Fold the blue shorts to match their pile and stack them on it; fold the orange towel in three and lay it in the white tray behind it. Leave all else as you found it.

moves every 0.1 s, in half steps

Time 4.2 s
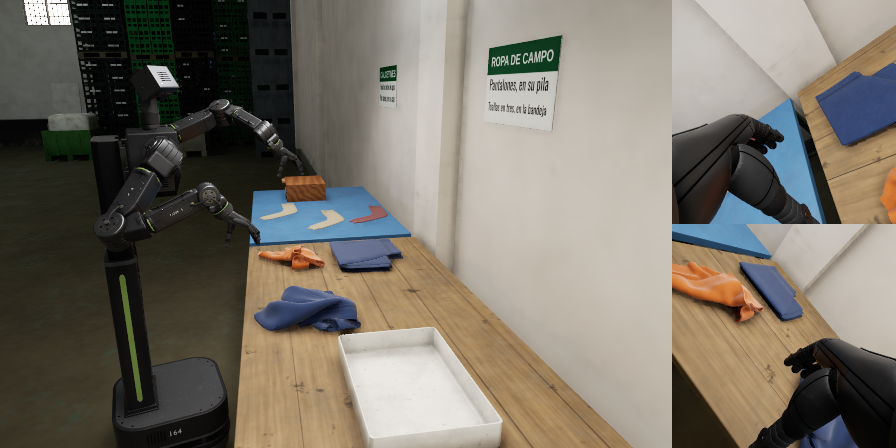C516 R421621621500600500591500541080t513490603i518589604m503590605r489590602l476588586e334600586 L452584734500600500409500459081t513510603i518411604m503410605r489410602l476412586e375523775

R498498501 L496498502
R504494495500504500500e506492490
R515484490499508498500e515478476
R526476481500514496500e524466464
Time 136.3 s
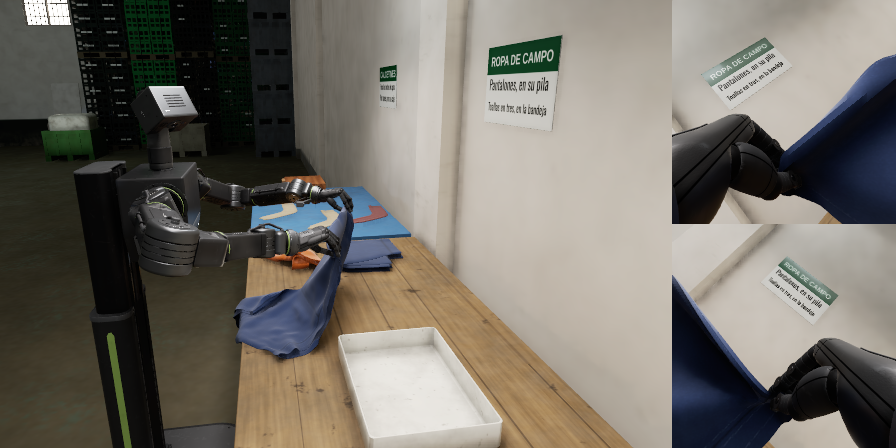C516 R499601539565570529564429529000t511533605i519541605m504544606r489538603l477540592e426567453 L510601647569570481432571519000t514470605i518458605m504458606r490461602l477460591e399599694

hold
hold
hold
hold
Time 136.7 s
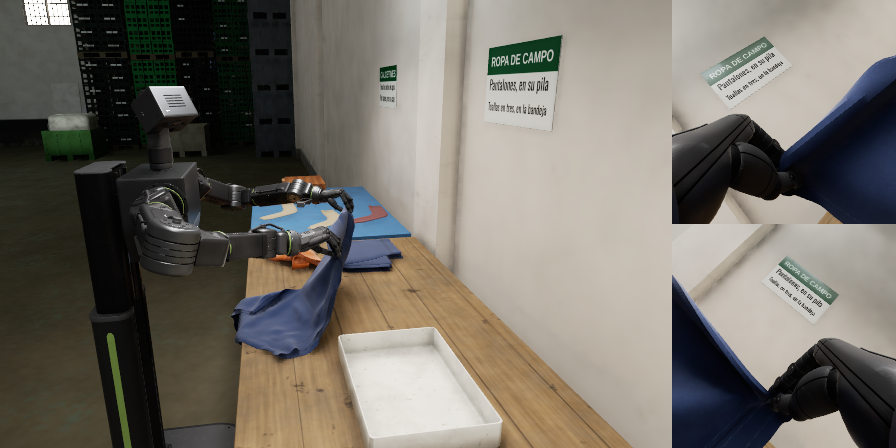C516 R500601539564571529564429529000t511533605i519541605m504544606r489538603l477540592e426567453 L511601647568571481432571519000t514470605i518458605m504458606r490461602l477460591e400599694

hold
hold
hold
hold
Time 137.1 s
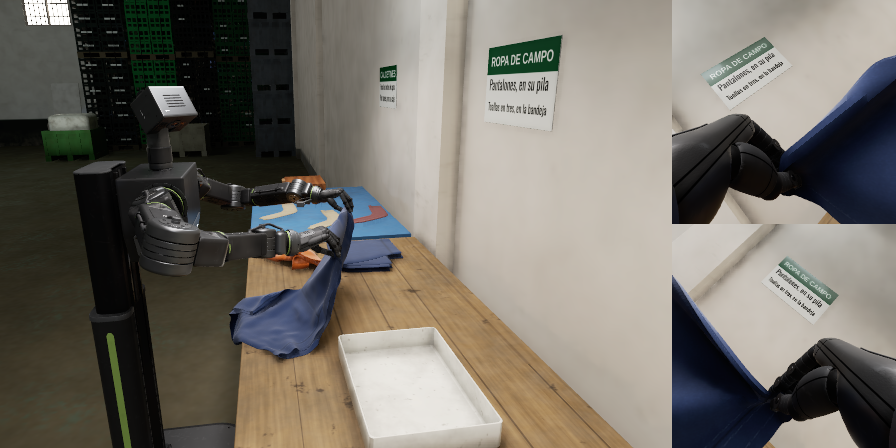C516 R500601539564571529564429529000t511533605i519541605m504544606r489538603l477540592e426567453 L511601647568570481432571519000t514470605i518458605m504458606r490461602l477460591e400599694

hold
hold
hold
hold
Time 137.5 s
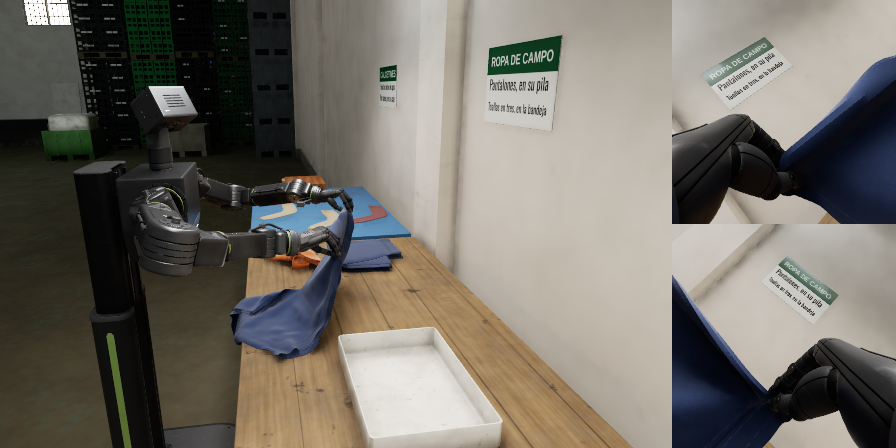C516 R500601539564571529564429529000t511533605i519541605m504544606r489538603l477540592e426567453 L511601647568570481432571519000t514470605i518458605m504458606r490461602l477460591e400599694

hold
hold
hold
hold
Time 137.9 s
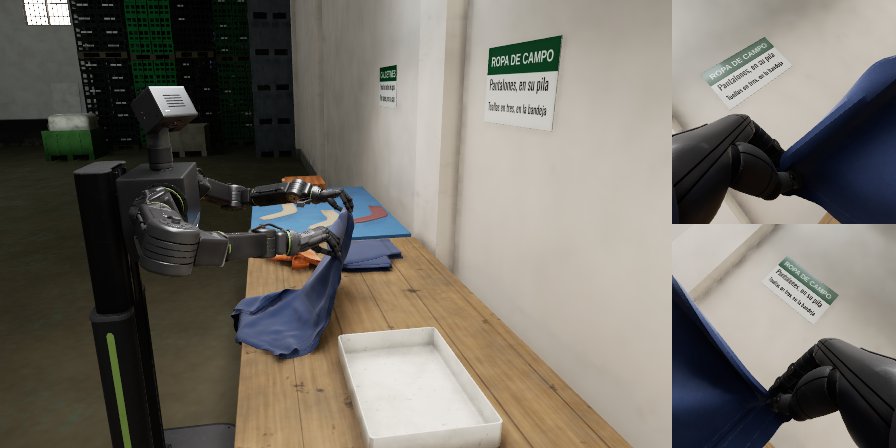C516 R500601539564571529564429529000t511533605i519541605m504544606r489538603l477540592e426567453 L511601647568570481432571519000t514470605i518458605m504458606r490461602l477460591e400599694

hold
hold
hold
hold
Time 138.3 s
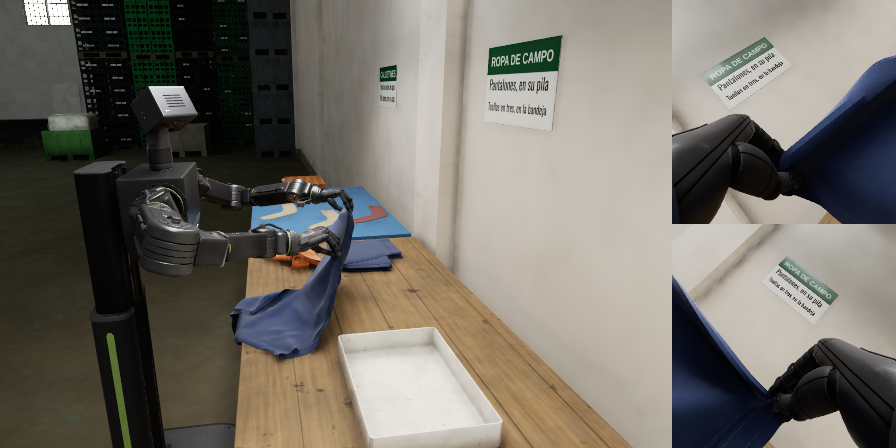C516 R500601539564571529564429529000t511533605i519541605m504544606r489538603l477540592e426567453 L511601647568570481432571519000t514470605i518458605m504458606r490461602l477460591e400599694

hold
hold
hold
hold
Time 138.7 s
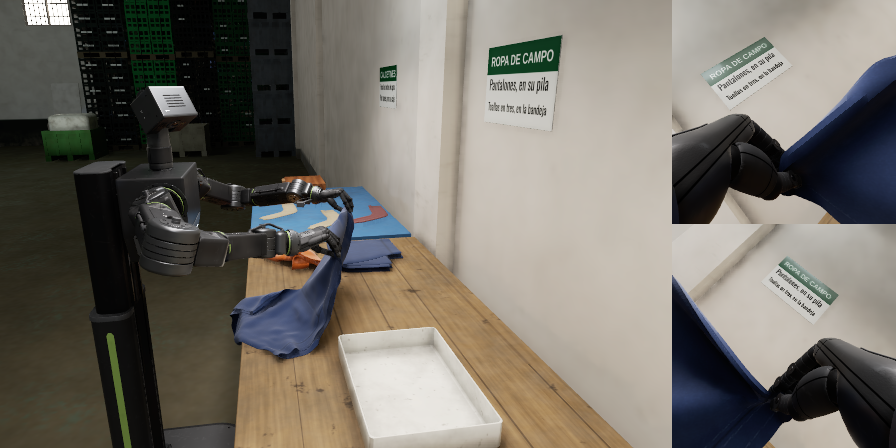C516 R500601539564571529564429529000t511533605i519541605m504544606r489538603l477540592e426567453 L511601647568570481432571519000t514470605i518458605m504458606r490461602l477460591e400599693

hold
hold
hold
hold
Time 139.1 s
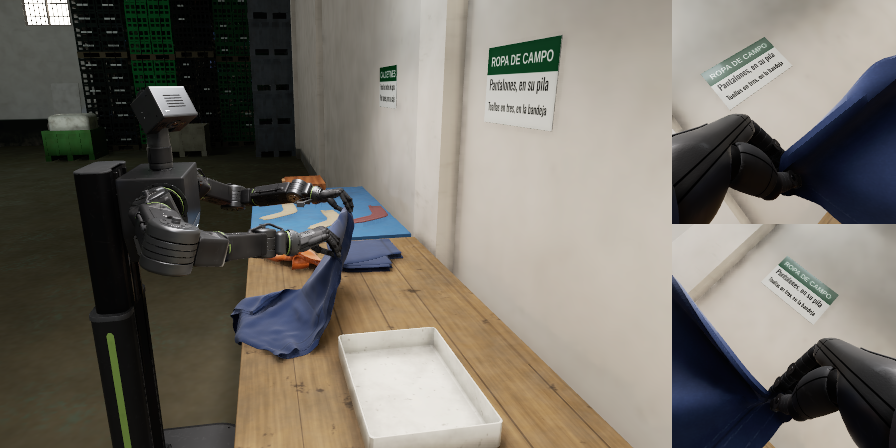C516 R500601539564571529564429529000t511533605i519541605m504544606r489538603l477540592e426567453 L511601647568570481432571519000t514470605i518458605m504458606r490461602l477460591e400599693

hold
hold
hold
hold
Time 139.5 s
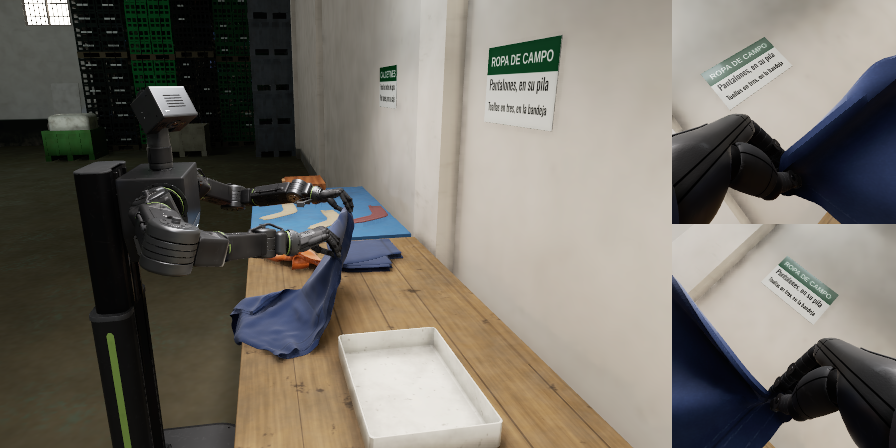C516 R500601539564571529564429529000t511533605i519541605m504544606r489538603l477540592e426567453 L511601647568570481432571519000t514470605i518458605m504458606r490461602l477460591e400599693

hold
hold
hold
hold
hold
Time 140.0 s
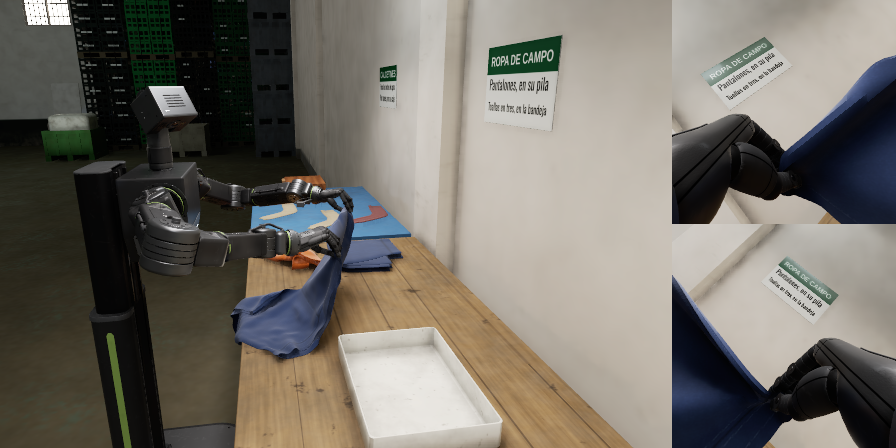C516 R500601539564571529564429529000t511533605i519541605m504544606r489538603l477540592e426567453 L511601647568570481432571519000t514470605i518458605m504458606r490461602l477460591e400599694

hold
hold
hold
R507502501 L503504501
R519508501 L507508501
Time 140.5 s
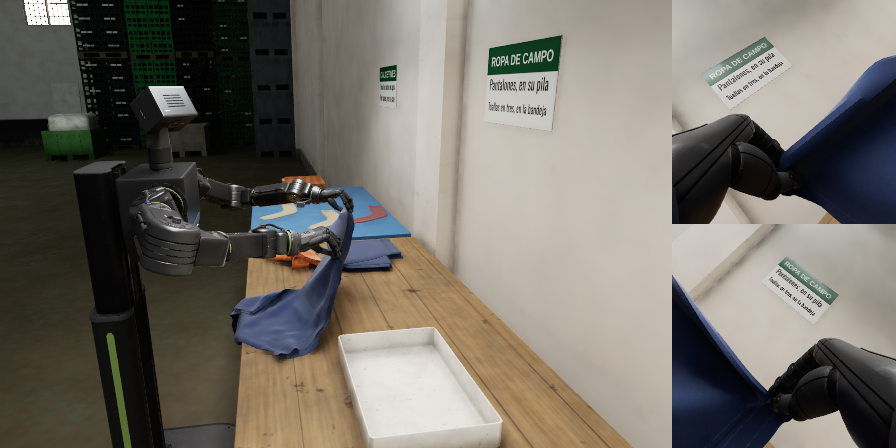C516 R500601539564571529564429529000t511533605i519541605m504544606r489538603l477540592e426567453 L511601647568570481432571519000t514470605i518458605m504458606r490461602l477460591e400600693

R529514503500502500500e528504514 L513512502500498500500
R533516503 L515514503
R536518504 L515516503501498502500
R538518503498502501500 L517518502501498502500
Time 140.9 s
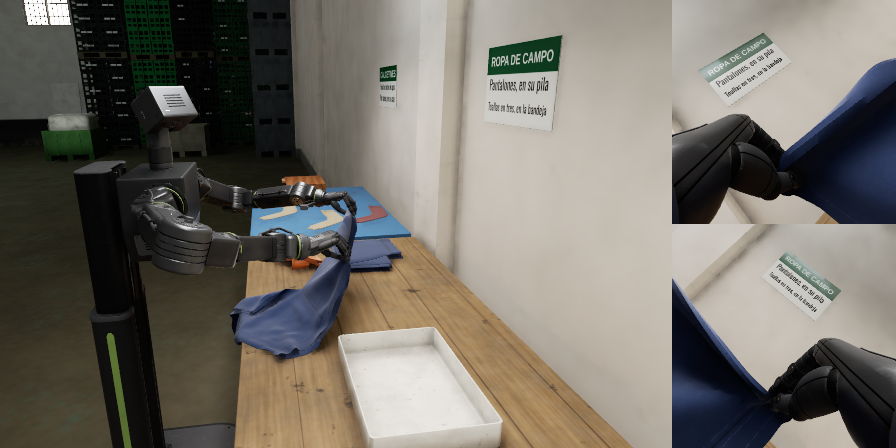C516 R507604540564571529565429529000t511533605i519541605m504544606r489538603l477540592e431568455 L514604647568571482432571518000t514470605i518458605m504458606r490461602l477460591e401601692

R540520503 L517518502
R543520504499502503500 L520520503500498500500
R545522503501502502500 L520520503500498500500
R548522504500504500500 L520520503501498502500
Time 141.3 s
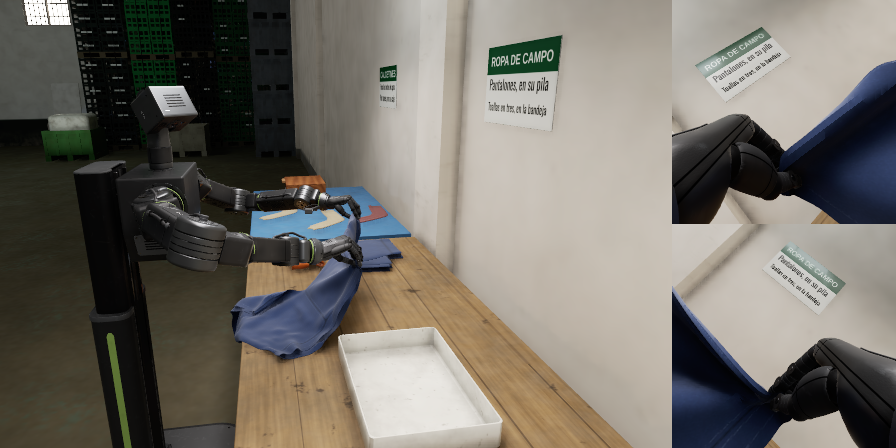C516 R515608541564572528566430528000t511533605i519541605m504544606r489538603l477540592e436568459 L518608648568571483431570518000t514470605i518458605m504458606r490461602l477460591e404603690

R549524503500504500500 L520520503501498502500
R549522503 L522522504501496502500
R550522505498502501500e540504533 L522522504
R550524505498502501500e538502532 L522522504
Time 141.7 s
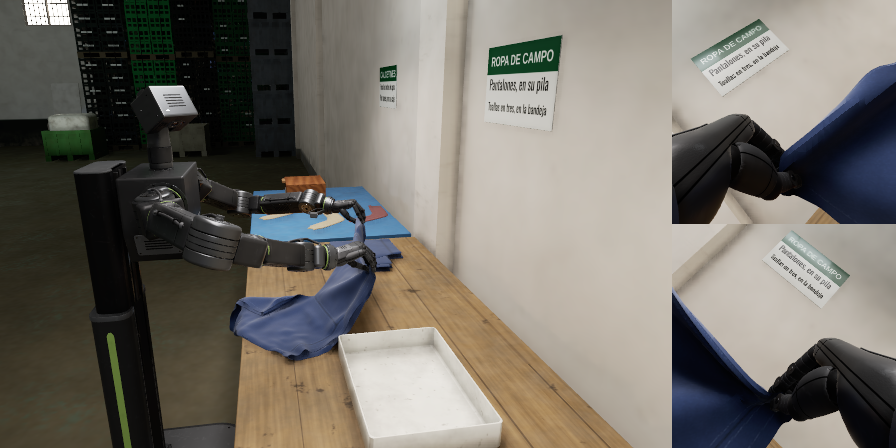C516 R524613542564572526567431527000t511533605i519541605m504544606r489538603l477540592e442569463 L522612648568572484430569517000t514470605i518458605m504458606r490461602l477460591e407604688

R550524505e538504534 L522522504500498500500
R550526505500504500500 L522522504501496502500
R550524505 L522520504
R549524503499504503500 L522522502
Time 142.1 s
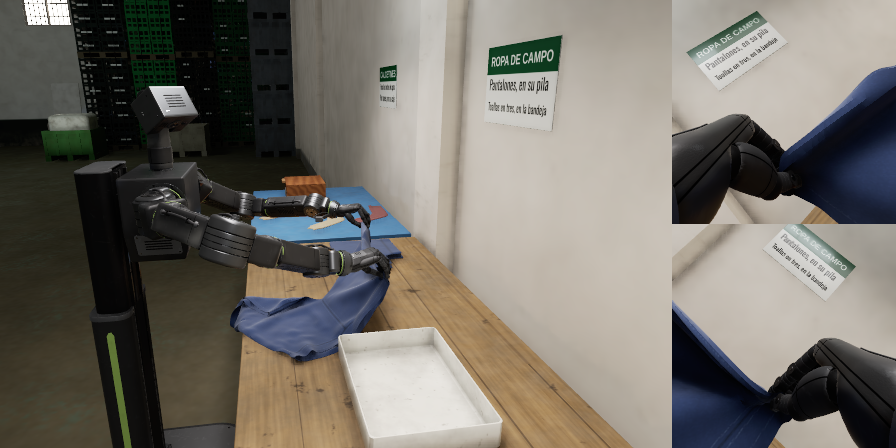C516 R533618543564573525568431526000t511533605i519541605m504544606r489538603l477540592e448570469 L527616649567573486429569516000t514470605i518458605m504458606r490461602l477460591e410606685

R549522503 L522522502501498502500
R549522503 L522522502
R548522504500504500500e531512538 L520520503499496503500
R545522503 L520520503
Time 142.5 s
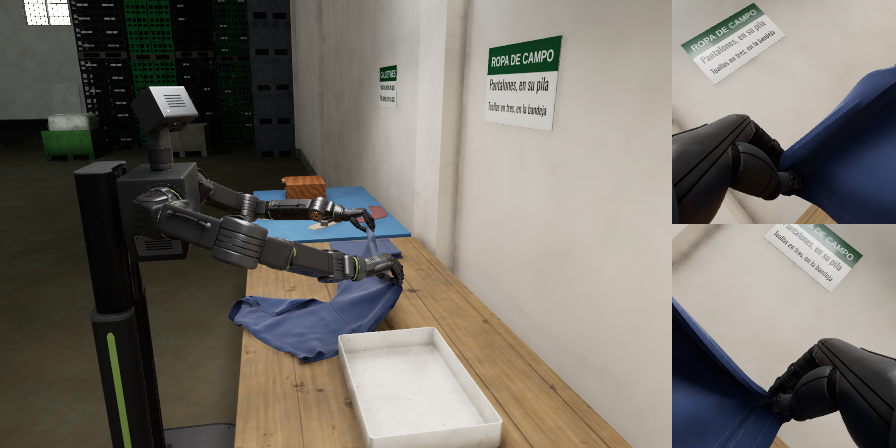C516 R542622543563574524569432526000t511533605i519541605m504544606r489538603l477540592e453573474 L531620650566573486428568515000t514470605i518458605m504458606r490461602l477460591e413607683

R543520504 L520518503
R540518503498502501500 L518516504500498500500
R538518503498502501500 L517516502
R535518502 L515516503
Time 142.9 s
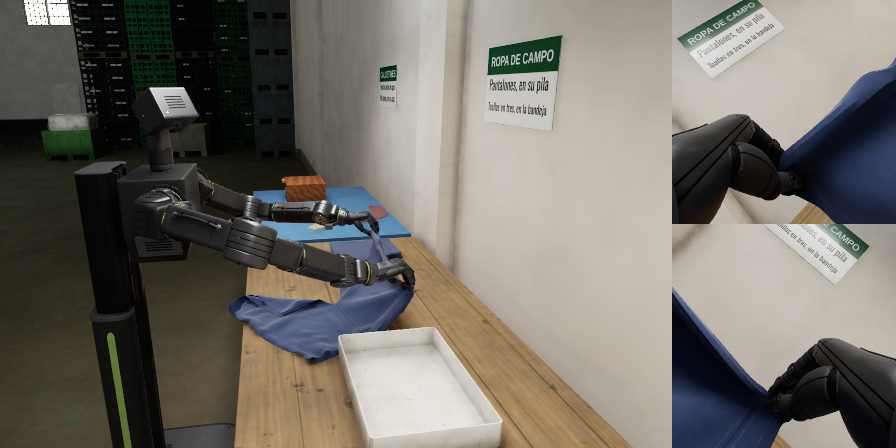C516 R549626544563574523570433525000t511533605i519541605m504544606r489538603l477540592e457575480 L534623650566574487428568514000t514470605i518458605m504458606r490461602l477460591e416608681

R533514503500502500500 L514514501500498500500
R529512503 L513512502501498502500
R519508501500502500500
hold
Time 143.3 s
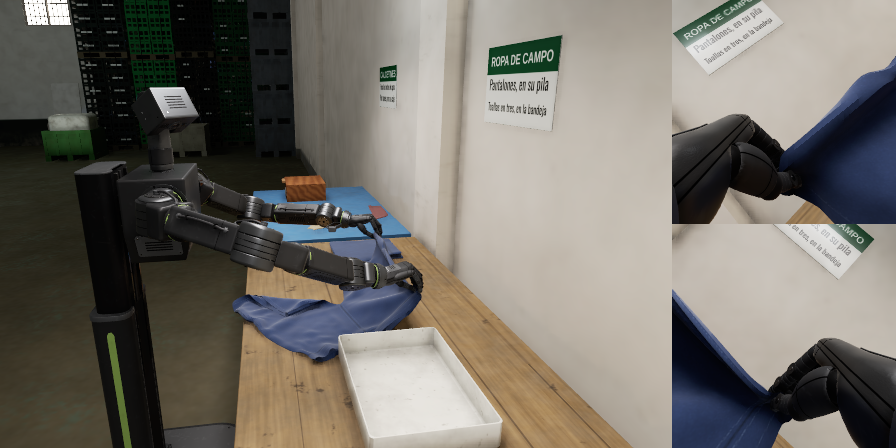C516 R554628544563574523570433525000t511533605i519541605m504544606r489538603l477540592e459578484 L537626651566574488427567514000t514470605i518458605m504458606r490461602l477460591e418608679

hold
hold
hold
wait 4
Re504496507 Le503496496
